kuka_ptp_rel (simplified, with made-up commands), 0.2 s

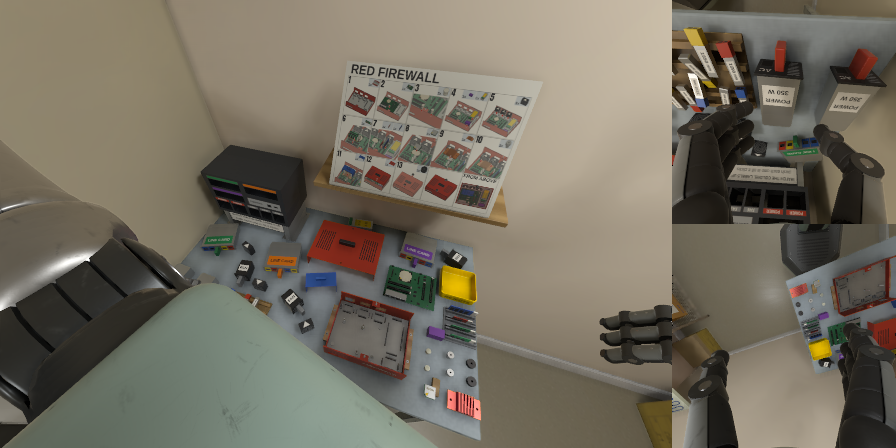R joints 152 52 -126 131 -81 37 70, 385 -270 1328, 0 0 -100, 0 100 0, 126, tips 0 -75 145, 23 74 147, 0 74 147, -23 74 147. L joints -2 108 -99 108 33 -3 10, 136 626 962, 38 7 -92, -23 97 -2, 69, tips 0 44 145, 23 -43 147, 0 -43 147, -23 -43 147. Torso joints 930. Base. Camera 116 44 1653, 54 36 -76, 56 -83 0

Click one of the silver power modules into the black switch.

R: PTP_REL {A1 0.07, A2 0.04, A3 0.05, A4 0.13, A5 -0.01, A6 0.04, A7 0.10}
L: PTP_REL {A1 0.11, A2 -2.67, A3 0.44, A4 -2.13, A5 -0.92, A6 -0.53, A7 -0.10}
L: GRIP(69.9)
